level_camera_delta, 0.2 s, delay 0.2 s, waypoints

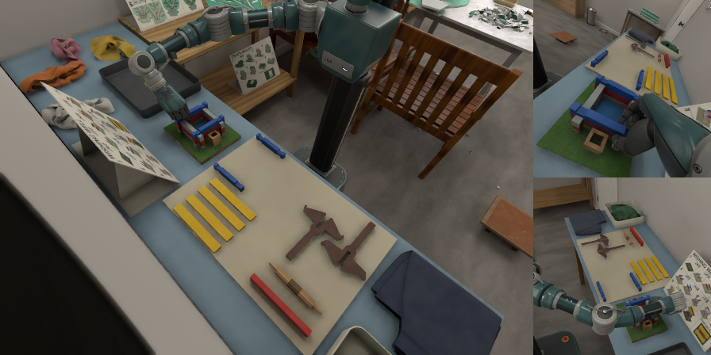R -265 745 792, 14 98 17, 70 2 -71, 11, tips 15 27 124, 16 63 125, 6 44 72, -10 41 63, -22 40 57. Base. Camera 835, 5 82 57, 100 -6 0

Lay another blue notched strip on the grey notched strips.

R510480500500500500501t500501500i499502500m500500502r500500501l500500501
